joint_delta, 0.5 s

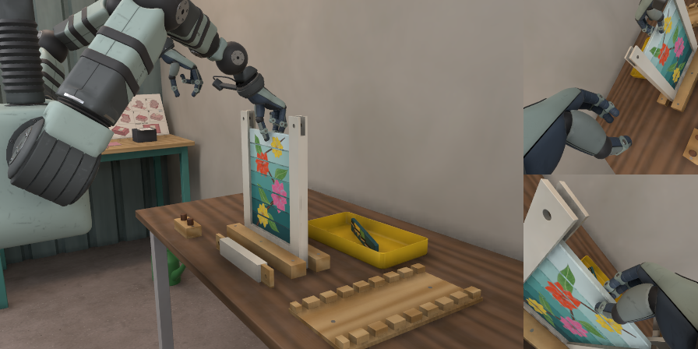R joints 146 -4 50 83 51 -23 -3, 553 7 286, 0 -3 -100, 100 1 0, 6, tips 12 31 105, 20 49 105, 5 49 105, -8 36 48. L joints 167 50 51 101 72 -33 -57, 446 271 385, -1 0 -100, -94 34 1, 30, tips 13 -18 104, 20 -61 105, 5 -61 105, -8 -34 55. Torso joints 598. Base. Camera 20 -910 422, 47 86 -21, 87 -49 -3

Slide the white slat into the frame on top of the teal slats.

R502500500498501496498504t500498500i500501500m500501500r500500500 L500500500500500500500501t500501500i500500500m500500500r500500500 B500500500
